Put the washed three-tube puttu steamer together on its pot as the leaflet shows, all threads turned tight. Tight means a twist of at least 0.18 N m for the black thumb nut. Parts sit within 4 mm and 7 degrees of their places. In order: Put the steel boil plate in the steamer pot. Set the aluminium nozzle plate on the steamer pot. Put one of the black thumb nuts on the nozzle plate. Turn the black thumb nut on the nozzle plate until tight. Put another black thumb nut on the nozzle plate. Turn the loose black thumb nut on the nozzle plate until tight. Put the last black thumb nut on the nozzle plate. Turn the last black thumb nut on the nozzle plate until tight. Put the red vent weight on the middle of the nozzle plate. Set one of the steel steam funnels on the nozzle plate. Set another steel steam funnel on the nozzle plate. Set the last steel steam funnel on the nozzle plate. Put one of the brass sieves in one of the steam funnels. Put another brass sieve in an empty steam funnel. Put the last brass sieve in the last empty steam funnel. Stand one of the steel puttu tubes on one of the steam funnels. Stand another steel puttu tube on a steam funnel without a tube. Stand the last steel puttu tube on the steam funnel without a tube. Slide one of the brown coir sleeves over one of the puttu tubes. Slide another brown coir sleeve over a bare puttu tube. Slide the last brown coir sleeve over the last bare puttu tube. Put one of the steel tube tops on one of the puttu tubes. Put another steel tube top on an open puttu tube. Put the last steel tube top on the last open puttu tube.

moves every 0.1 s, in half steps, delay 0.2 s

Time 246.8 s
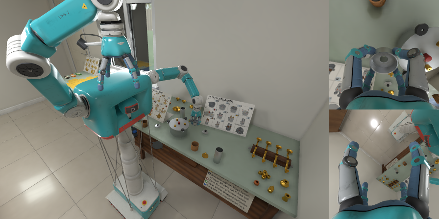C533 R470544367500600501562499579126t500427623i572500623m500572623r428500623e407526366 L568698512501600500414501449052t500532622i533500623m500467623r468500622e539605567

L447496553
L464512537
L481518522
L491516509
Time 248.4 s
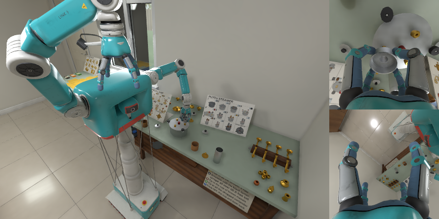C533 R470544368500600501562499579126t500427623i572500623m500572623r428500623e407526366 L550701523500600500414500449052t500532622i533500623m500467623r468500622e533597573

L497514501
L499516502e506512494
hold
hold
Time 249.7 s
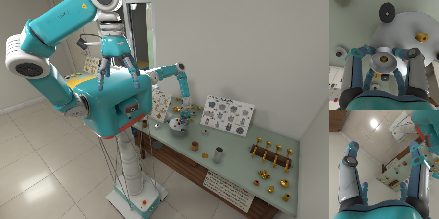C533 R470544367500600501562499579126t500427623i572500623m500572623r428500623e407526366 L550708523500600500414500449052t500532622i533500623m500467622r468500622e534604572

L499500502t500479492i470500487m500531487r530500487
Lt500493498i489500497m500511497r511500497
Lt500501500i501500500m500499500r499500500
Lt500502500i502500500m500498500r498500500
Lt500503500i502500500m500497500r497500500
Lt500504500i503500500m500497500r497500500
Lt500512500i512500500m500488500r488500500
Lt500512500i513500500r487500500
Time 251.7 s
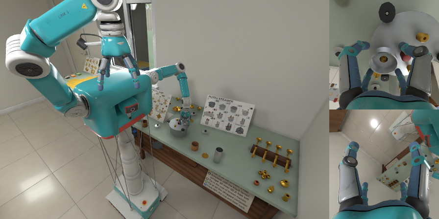C533 R470544368500600501562499579126t500427623i572500623m500572623r428500623e407526366 L550708523500600500414500449082t500548622i548500623m500452623r452500623e534604572

L500436500
L500416500
L500406500
L497412501
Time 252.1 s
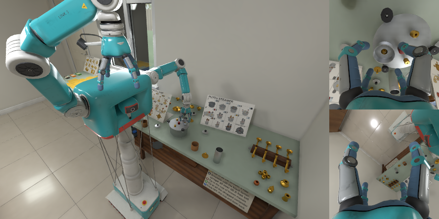C533 R470544368500600501562499579126t500427623i572500623m500572623r428500623e407526366 L550697523500600500414500449083t500548622i548500623m500452623r452500623e533595573

L498426499
L500446500
L502466501
L499484502
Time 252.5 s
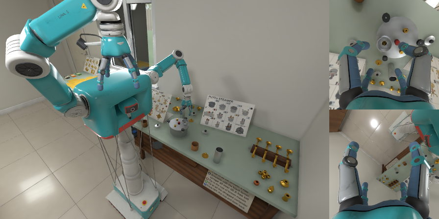C533 R470544367500600501562499579126t500427623i572500623m500572623r428500623e407526366 L550679523501600500414501449083t500548622i548500623m500452623r452500623e529579573

hold
hold
hold
B497500500
B492500500
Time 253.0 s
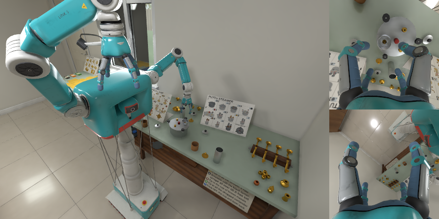C533 R470544368500600501562499579126t500427623i572500623m500572623r428500623e407526366 L550676523500600500414500449083t500548622i548500623m500452623r452500623e528575572

L496496503500502500500 B486500500
B480500500
L496496503500500500500 B475500500
B470500500
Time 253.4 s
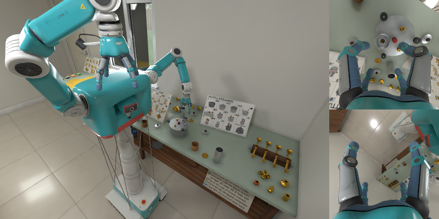C533 R467544369500600501562499579126t500427623i572500623m500572623r428500623e404526368 L547677525500600500414500449083t500548622i548500623m500452623r452500623e525575575

B464500500
B458500500
B454500500
B449500500
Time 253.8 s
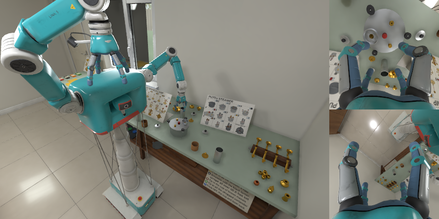C533 R457544377500600501562499579126t500427623i572500623m500572623r428500623e394526376 L537676533500600500414500449083t500548622i548500623m500452623r452500623e515575583

B445500500
B442500501
B438500501
B435500501
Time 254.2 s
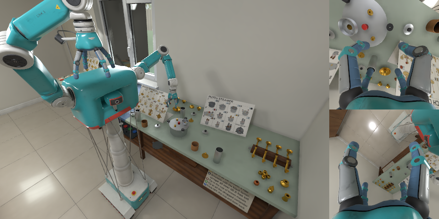C533 R439544391500600501562499579126t500427623i572500623m500572623r428500623e377526390 L519676547500600500414500449083t500548622i548500623m500452623r452500623e497575596

B433500501
B430500501
B428500501
B428500501
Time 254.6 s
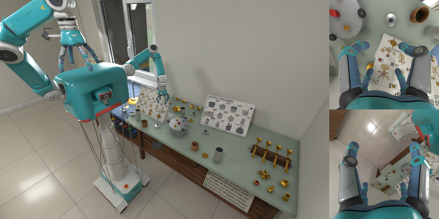C533 R417544409500600501562499579126t500427623i572500623m500572623r428500623e354526407 L497676564500600500414500449083t500548622i548500623m500452623r452500623e475575614

B428500501
B427500501
B427500501
B428500501
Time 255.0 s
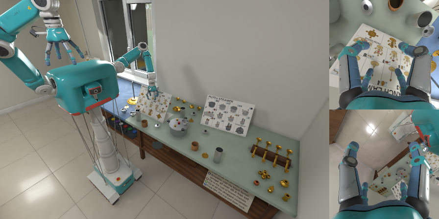C533 R392544429500600501562499579126t500427623i572500623m500572623r428500623e329526427 L472676584500600500414500449083t500548622i548500623m500452623r452500623e450575634

B430499501
B432499501
B433500500
B436500499
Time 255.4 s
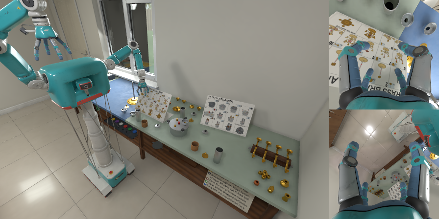C533 R367543449500600501561499579126t500427623i572500623m500572623r428500623e304526447 L446676604500600500414500449083t500548622i548500623m500452623r452500623e425575653

B440500499
B443500499
B447500499
B451500499
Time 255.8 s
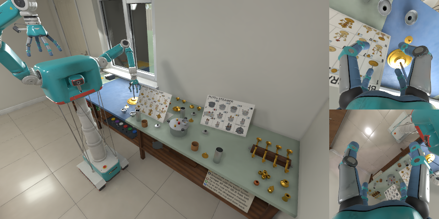C533 R344543466501600501561499579126t500427623i572500623m500572623r428500623e282526464 L424676622500600500414500449083t500548622i548500623m500452623r452500623e402575671

B455500499
B460500499
B466500499
B471500499
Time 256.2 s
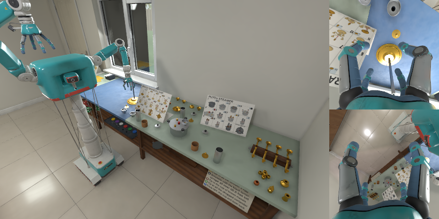C533 R327543479500600501561499579126t500427623i572500623m500572623r428500623e265526477 L407676635500600500414500449083t500548622i548500623m500452623r452500623e385575684

B476500499
B482500499
B489500499
B494500499
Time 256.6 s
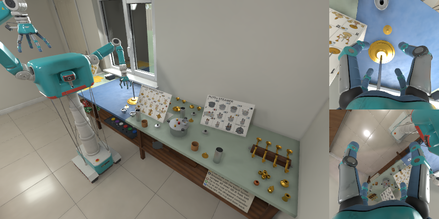C533 R317544487500600501561499579126t500427623i572500623m500572623r428500623e254526486 L396676643500600500414500449083t500548622i548500623m500452623r452500623e374575692

hold
hold
hold
hold
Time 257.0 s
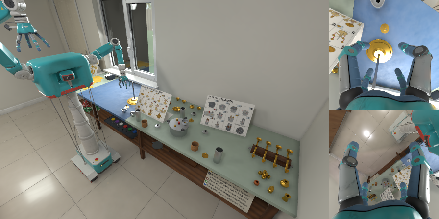C533 R314544489500600501561499579126t500427623i572500623m500572623r428500623e252526488 L394676645500600500414500449083t500548622i548500623m500452623r452500623e372575694

L499506490 B500500500
L498518478
L498532462
L497546446
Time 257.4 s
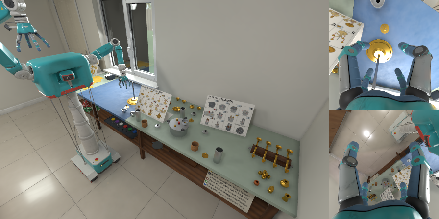C533 R314544489500600501561499579126t500427623i572500623m500572623r428500623e252526488 L394677644500600500414500449083t500548622i548500623m500452623r452500623e372576695

L496560432
L496570423
L495576420
L493578419
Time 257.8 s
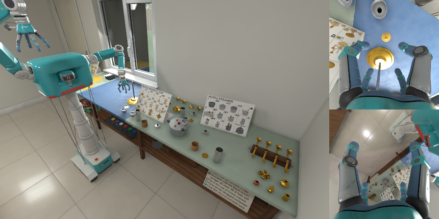C533 R314544489500600501561499579126t500427623i572500623m500572623r428500623e252526488 L393687633500600500414500449083t500548622i548500623m500452623r452500623e380595693

L493578424
L494574431
L496562448
L496550466
